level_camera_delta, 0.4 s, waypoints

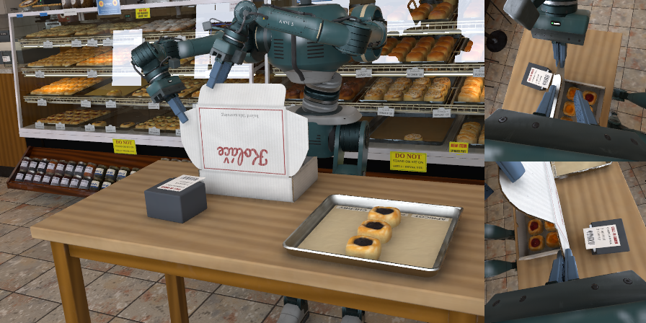R -188 337 1549, 47 84 -25, -44 -2 -90, 2. L -94 248 1552, -47 88 1, 42 22 88, 35. Base. Camera 559, -2 29 96, 100 8 0

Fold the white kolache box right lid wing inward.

R499500497501502499498 L504549511501501498499 B500500500
